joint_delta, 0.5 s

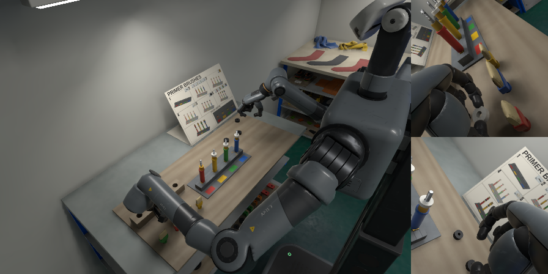R joints 2 27 -9 133 28 -88 8, 491 -214 172, 1 0 -100, 93 37 1, 18, tips 17 22 108, 26 70 109, 6 44 75, -13 40 67. L joints 20 54 -21 84 94 -80 -79, 520 334 37, 0 -1 -100, -4 100 -1, 8, tips 18 -28 107, 25 -61 109, 6 -44 71, -13 -40 63. Torso joints 750. Camera 37 711 875, 48 -61 -63, -81 -58 -6

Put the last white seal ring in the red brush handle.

R482506532511513497495501t500499500i500500500m500500499r500500500 L424556553744425610862492t501498499i500504499m500500495r500499496
